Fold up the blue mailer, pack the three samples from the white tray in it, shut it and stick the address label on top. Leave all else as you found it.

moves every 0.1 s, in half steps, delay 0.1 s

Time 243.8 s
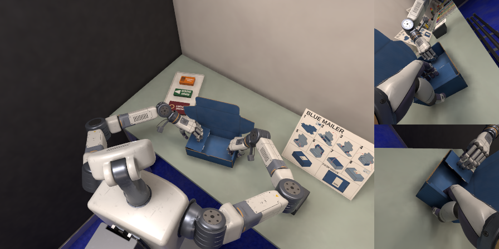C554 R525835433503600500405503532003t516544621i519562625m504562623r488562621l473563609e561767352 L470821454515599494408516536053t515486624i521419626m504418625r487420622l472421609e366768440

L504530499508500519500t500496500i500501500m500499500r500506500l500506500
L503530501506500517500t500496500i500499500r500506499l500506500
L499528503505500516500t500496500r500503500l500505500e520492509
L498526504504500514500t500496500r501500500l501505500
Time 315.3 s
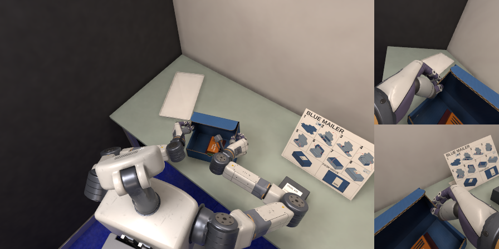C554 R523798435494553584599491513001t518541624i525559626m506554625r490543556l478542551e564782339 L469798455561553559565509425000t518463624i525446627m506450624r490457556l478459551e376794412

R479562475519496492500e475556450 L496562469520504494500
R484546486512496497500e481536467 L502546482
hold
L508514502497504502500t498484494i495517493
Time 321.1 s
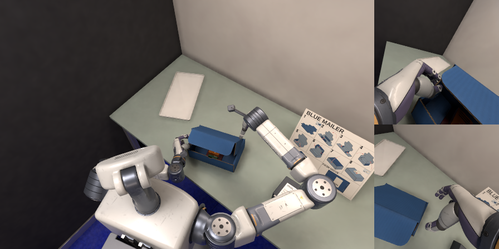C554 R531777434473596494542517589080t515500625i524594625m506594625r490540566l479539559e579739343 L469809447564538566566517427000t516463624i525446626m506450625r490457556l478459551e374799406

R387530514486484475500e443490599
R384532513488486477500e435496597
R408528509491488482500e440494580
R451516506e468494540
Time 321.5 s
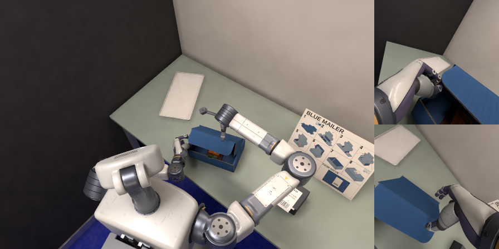C554 R509782436490598482534520592080t515500625i524594625m506594625r490540566l479539559e568736362 L469809448564538566566517426000t516463624i525446626m506450625r490457556l478459551e374799405

Re490500511 L500508500
hold
R502500499
R499504498498502501500
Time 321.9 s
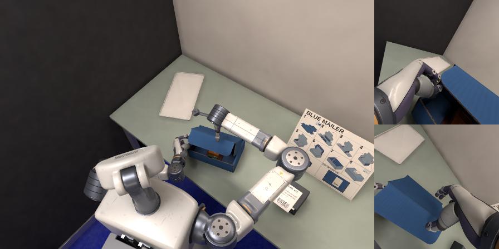C554 R506783437493598481534520592080t515500625i524594625m506594625r490540566l479539559e564736367 L469809448564538566566517426000t516463624i525446626m506450625r490457556l478459551e373799406

R498522487497506502500
R503542475494512502500
R506554472494512502500
R504554481494510502500
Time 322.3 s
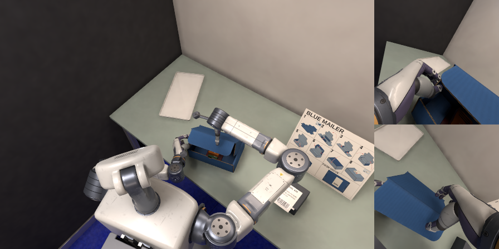C554 R506789433491597479538523589080t515500625i524594625m506594625r490540566l479539559e564738367 L469809448564538566566517426000t516463624i525446626m506450625r490457556l478459551e374799406

R505552497495506503500
R508548512
R511538521503500498500 Lt499484494i494518492m500499500
R511530524508500495500
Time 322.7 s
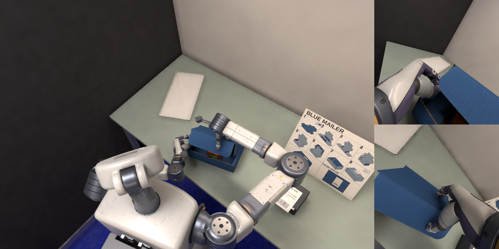C554 R507799434489597478541525588084t515496624i524595625m506596625r490540566l479539559e564744366 L469810447564539566566517426000t516464624i527447626m506450625r490457556l478459551e373799405

R509518518509500496500i500499501m500498501 Lt500484494i493517493m499506496
Rt501504501
R501502502502500499500t501505501
Rt501506501 Lt498482494m500502499
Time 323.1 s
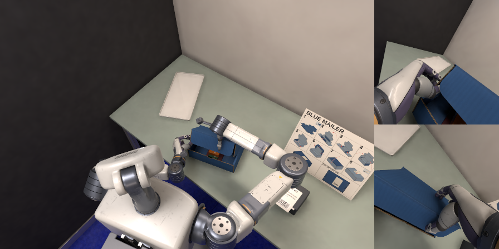C554 R509801436491598481541521589083t514496624i524594626m506594626r490540566l479539559e564745366 L469810448564539566565517426000t517464624i526448626m506453623r490457556l478459551e374799406

Rt501506501m500501500
R501502502t501507501 Lt499491497i496508497m500501499
Lt500500499i500501500m499500500
Rt502507501 Lt500502500i500498500m500498500
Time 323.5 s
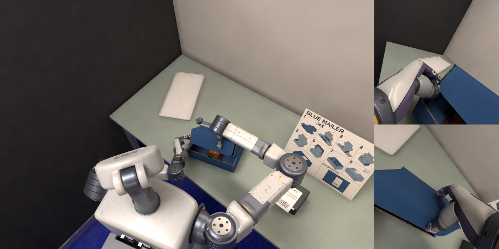C554 R508801436491598481541521589082t514498624i524594626m506595626r490540566l479539559e564745366 L469810447564539566565517426001t517465624i526446627m506452623r490457556l478459551e374799406

Lt500504500i501496500m500496500
Rt501507501i500499500m500498500 Lt499510500i501487498m501487501r500501502l500501501
Rt501512501i500496500m500495499r500500497l500500498 Lt498516500i499478498m500480502r500500504l501503503
Rt501508501i500498500m500497500 Lt498510500m500483502r500501504l501502505
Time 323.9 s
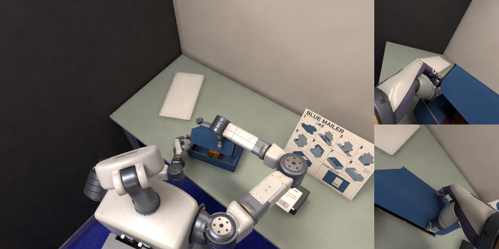C554 R509801436491598481541521589078t514500625i524593626m506593625r490540565l479539559e564745366 L469810447564540565565517426023t517475625i527435626m506439624r490458558l478460552e373799406

Ri500497500m500497500r500500497l500500497 Lt499503500i497492499m500490501l500501503
Rt501506500m500497500r500500497 Li498501500r500503504l500500502
Rr500500497l501501498 Lr500502504l500500502
Rt501504500i500499500m500498500l501501498 Lr500501504
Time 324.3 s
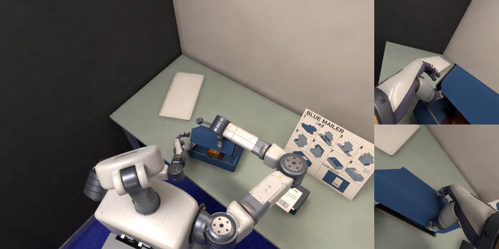C554 R509801436491598482542520589076t514502625i524592626m506592625r490540562l479539556e564745366 L469810447564540565565517426035t516478625i524428625m506430625r490460562l478461556e373799406

Rt501502500m500499500r500501498l500501498 Lr500500502l501500502
Rr500501500l500501500 L490498492m500499501r500500502l501500502
Rt501501500i499500500l500500501 L472494475e471510471
Rr500500502l500499502 L448490482
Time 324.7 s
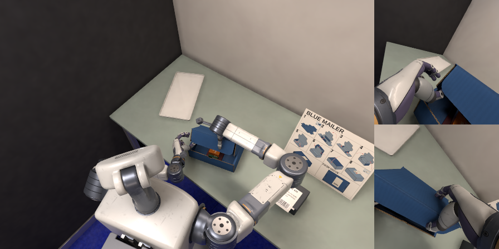C554 R509801436491598482541520589077t514500624i524592625m506592625r490541560l479541555e564745366 L467810446564540565565517426035t516478625i524428625m506428626r490460566l479461559e371799404

Rm500501500r500500502 L423484514l500500501
Rt501502500r500500502l500500502 L419480548498506504500
Ri501500500 L429476563493518512500e403414527
Rr500500502 L448470560489528517500e409400533
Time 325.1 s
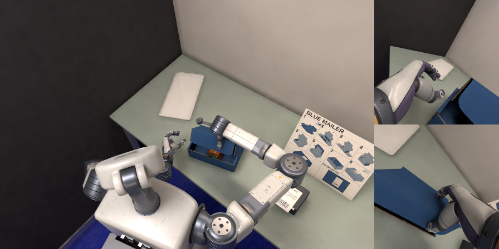C554 R509801436491598482541520589079t514499624i523593625m506593625r490541563l478540557e564745366 L454807450565542563562518424035t516478625i524428625m506428626r490460566l479461560e359794402

Rt500502501l501499501 L467468548488532518500e426400529
L479470537486534519500
L484470534485534521500
L489476526489528517500
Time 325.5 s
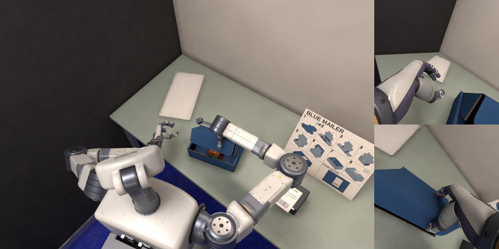C554 R509801436491598481542521589081t514498624i524593625m506593625r490541564l479539558e564745366 L448801458571555544542517411035t516478625i524429625m506428626r490460566l479461560e344775408

Rt501503500 L494486513
hold
hold
hold
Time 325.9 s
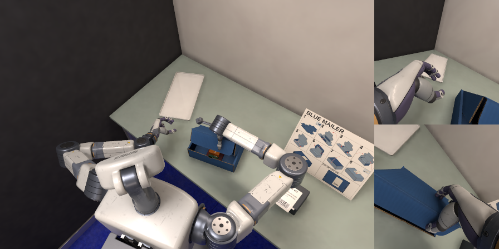C554 R509801436491598481542521589081t514498624i524593625m506593625r490541564l479539558e564745366 L446799461572560535532516407035t516478625i524428625m506428626r490460566l479461560e339767409

R499516491513500494500l500500501 L495492515494514509500
R495528482527500487500e511514483 L490482528489528517500
R493538474535502484500e510522482 L485470536488534522500
R492540477537502483500i499500500m500499500e504526488 L486472533487534520500
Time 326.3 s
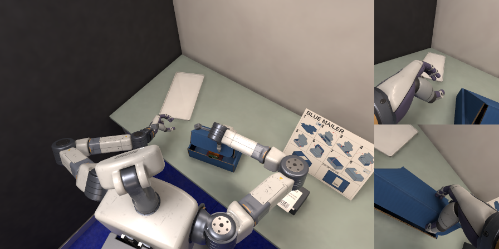C554 R508804434498600496543505590081t515497624i524594625m506594625r490541564l479539559e566747364 L445796464570568521517513402035t516478625i524429625m506428626r490460566l479461560e335758410

R491544479535500484500e500538488 L489472534485534521500
R494540483531500485500e498540489 L488472536485534521500
R496526491509500496500e497522495 L490470535487536520500
R499512496485500507500e500498500 L490474533488534518500
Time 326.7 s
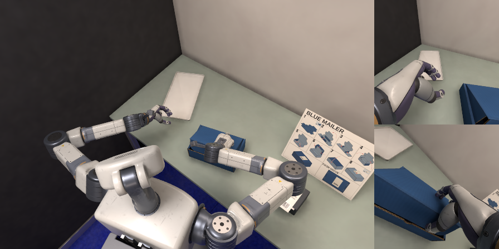C554 R507810431507599515542483589082t515497624i524594625m506595625r490541564l479539559e566753362 L442792469563578502496506400035t516478625i524429625m506428626r490460566l479461560e334750412

R503506501471500514500e501484504 L494482520492522513500
R503508501465500516500
R503510501465500516500 L500502500498502501500
R503510501467500515500t500502500i500499500
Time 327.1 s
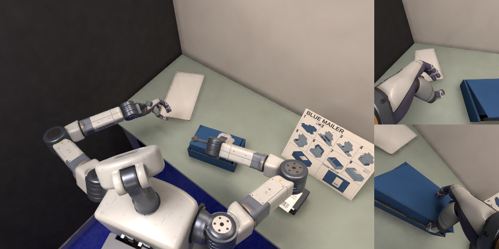C554 R506811431498600495542506590080t515499624i523594625m507595624r490541564l479539559e565751363 L441789472557582490482500402035t516478625i524429625m506428626r490460566l479461560e335746414

R501514502471500514500
R501518502474500512500t500501501m499499501 L503500501
R500514500484500508500t500499500i500501500r500500502l500500501
hold
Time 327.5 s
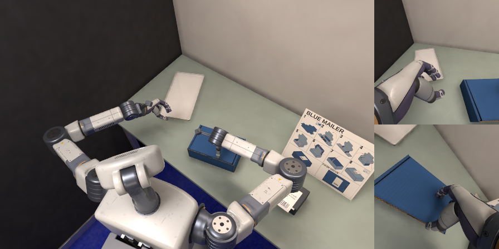C554 R506813431491597480541522588079t515500625i523593625m506596625r490541565l479539559e564750364 L441789472557582490482500402035t516478625i524429625m506428626r490460566l479461560e335746414

Rm500498501r500499501
hold
R501504497m500497501
R502484496t500513500i500488500m500488500
R507450493m500488500e509470496
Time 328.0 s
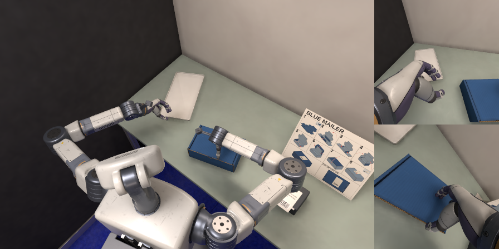C554 R506812430490597479541523588074t515503624i523591625m506592626r491540566l479539560e565750364 L441789472557582490482500402035t516478625i524429625m506428626r490460566l479461560e336746414

R524422489500502500500t500513500i500488500m500488500e524456482
R547424477502502499500t500510500i500490500m500488500e537456462
R566436466503500498500t500509500i500495500m500495499r500500499l500500499e546464442
R573444462505500497500t500501500i500496500m500496500r499500500l501500500e548468431
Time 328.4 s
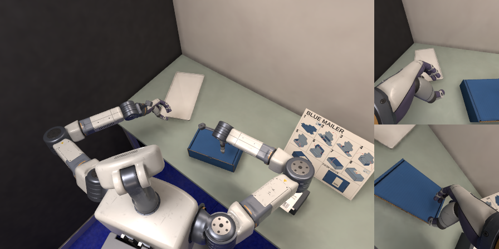C554 R512800427490598480542522588046t515517624i523577625m506577625r491540566l479539560e569744361 L441789472557582490482500402035t516478625i524429625m506428626r490460566l479461560e336746414

R576446460506500498500t499500500m500498500l501500500e545472423
R576448460506500498500t501516497i499490499m500490498r500501499l500500499e540472422
R560458471503500498500t500502500i500499500m500498500r500500501l499500500
R531478485r500500501l500500501
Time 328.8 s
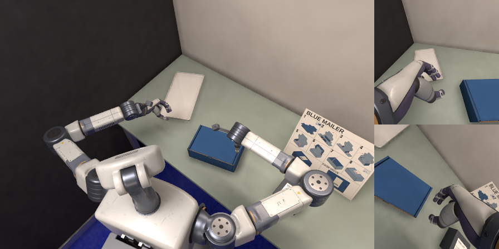C554 R529788419492599485542517589029t516527623i523570625m506571624r490540565l478539559e579737343 L441789472557582490482500402035t516478625i524429625m506428626r490460566l479461560e335746414

Rm500504501r500500501l500500501 L498500501
hold
hold
Rt500499500
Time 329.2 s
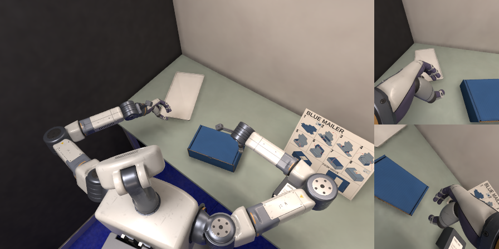C554 R530788418492598484542518589040t515520624i523574625m506574625r490540566l478539560e579736342 L441789472557582490482500402035t516478625i524429625m506428626r490460566l479461560e335746414

R501490497e500492500 L502490499e500488500
R502476499e502476499 L500474500e500472500
R500458500e500460500 L500456500e500458500
R500448500e500452500 L500448500e500452500
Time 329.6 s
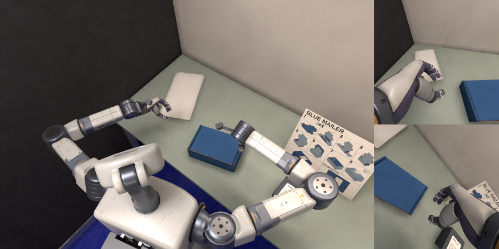C554 R530783418492598484542518589040t515519624i523574625m506575625r490540566l478539560e579732342 L441784472557582490482500402035t516478625i524429625m506428626r490460566l479461560e335742414

R500442500e500450500 L500444500e500450500
R500446500e500450500 L500446500e500450500
R500454500e500452500 L500452500e500452500
R500464500e500456500 L500464500e500456500
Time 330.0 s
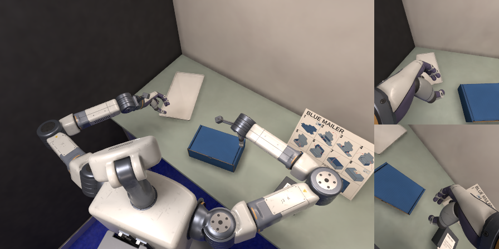C554 R530773418492598484542517589040t515519624i523574625m506575625r490540566l478539560e579725342 L441774472557582490482500402035t516478625i524429625m506428626r490460566l479461560e335734414

R500480500e500472500 L500480500e500470500
hold
hold
hold
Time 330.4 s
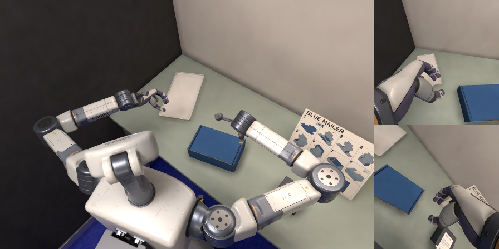C554 R530770418492598484542518589040t515519624i523574625m506575625r490540566l478539560e579719342 L441771472557582490482500402035t516478625i524429625m506428626r490460566l479461560e335728414

hold
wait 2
R496502501501498502500
R490510499501494504500
R482518498498490508500
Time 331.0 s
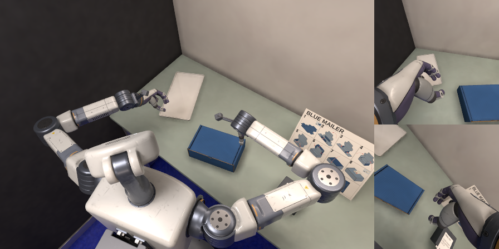C554 R529770418492598484542517589040t515519624i523574625m506575625r490540566l478539560e579719341 L441771472557582490482500402035t516478625i524429625m506428626r490460566l479461560e335728414

R473526496499486513500
R466532496501482516500
R460538493501476521500
R451542491505474526500e501538483
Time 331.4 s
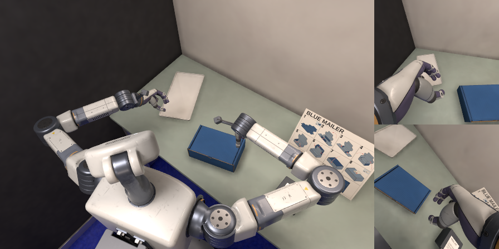C554 R523775417485597483530521593040t515519624i523574625m506575625r490540566l478539560e580723340 L441771472557582490482500402035t516478625i524429625m506428626r490460566l479461560e335728414

R445544488507472529500e500546478
R437544484509470532500e500552474
R434540483513468535500e499554469
R432536480517470537500e499552465
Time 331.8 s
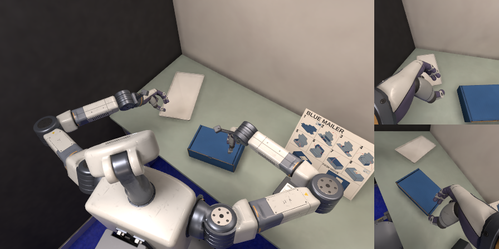C554 R511784415469594483506520598040t515519624i523574625m506575625r490540566l478539560e580733335 L441771472557582490482500402035t516478625i524429625m506428626r490460566l479461560e335728414

R434532479522474538500e497550462
R435526478527476542500e496554453 L500500500
R441520479532482541500e495552448
R451512479536488541500e493548445
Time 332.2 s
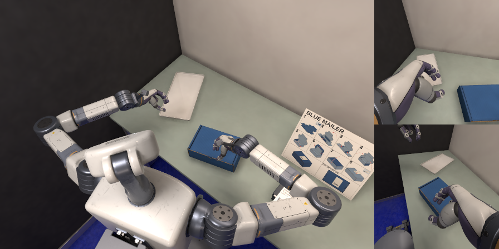C554 R497789411448585489485503599040t515519624i523574625m506575625r490540566l478539560e579743327 L441771472557582490482500402035t516478625i524429625m506428626r490460566l479461560e335728414

R459508481539496539500e490548440
R475504483542504535500e487546437
R487502484542514532500e488540434
R504502483544522527500e487534432
